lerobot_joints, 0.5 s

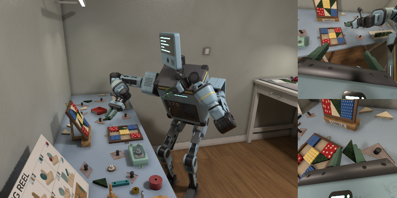R joints -29 102 58 138 -148 63 83, 534 -340 65, 82 -6 -57, -8 -100 -1, 36. L joints 108 28 -34 136 -96 85 30, 391 18 248, 27 -79 -54, -94 -34 3, 110. Torso joints 253. Base. Camera 1535 602 637, -81 -50 -31, -53 85 0
{"right_j1.pos": -29.2, "right_j2.pos": 102.0, "right_j3.pos": 57.9, "right_j4.pos": 138.1, "right_j5.pos": -147.7, "right_j6.pos": 62.6, "right_j7.pos": 82.5, "right_grip.pos": 33, "left_j1.pos": 108.0, "left_j2.pos": 27.7, "left_j3.pos": -33.7, "left_j4.pos": 136.1, "left_j5.pos": -96.4, "left_j6.pos": 84.7, "left_j7.pos": 29.5, "left_grip.pos": 100, "t1.pos": 253.4, "forward.pos": 0.0, "left.pos": 0.0, "turn_left.pos": 0.0}

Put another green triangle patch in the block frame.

{"right_j1.pos": -36.3, "right_j2.pos": 126.6, "right_j3.pos": 63.0, "right_j4.pos": 130.7, "right_j5.pos": -148.4, "right_j6.pos": 68.5, "right_j7.pos": 96.3, "right_grip.pos": 28, "left_j1.pos": 107.5, "left_j2.pos": 27.8, "left_j3.pos": -33.8, "left_j4.pos": 136.3, "left_j5.pos": -96.7, "left_j6.pos": 84.5, "left_j7.pos": 29.4, "left_grip.pos": 100, "t1.pos": 256.1, "forward.pos": 0.1, "left.pos": 0.1, "turn_left.pos": 0.0}
